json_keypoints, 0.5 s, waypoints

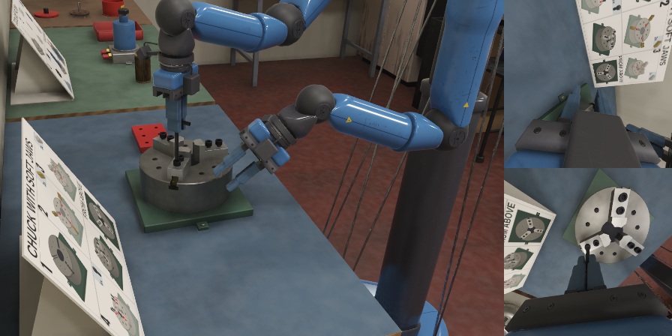R 615 79 222, 0 0 -100, -67 -74 0, 7. L 543 217 166, 77 0 -64, 60 -35 72, 30. Base. Camera 783 1073 685, -28 -83 -49, -96 29 6
{"right": {"points": [615.5, 79.9, 342.0, 624.5, 89.6, 222.0, 606.1, 69.2, 222.1]}, "left": {"points": [450.9, 216.9, 242.6, 558.1, 208.4, 183.8, 528.3, 226.0, 148.0]}, "base": [0.0, 0.0, 0.000]}

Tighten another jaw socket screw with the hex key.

{"right": {"points": [615.7, 79.0, 339.3, 618.5, 89.2, 219.4, 613.3, 69.7, 219.3]}, "left": {"points": [450.8, 216.9, 242.7, 558.0, 208.3, 183.9, 528.2, 226.0, 148.1]}, "base": [0.2, 0.0, 0.000]}
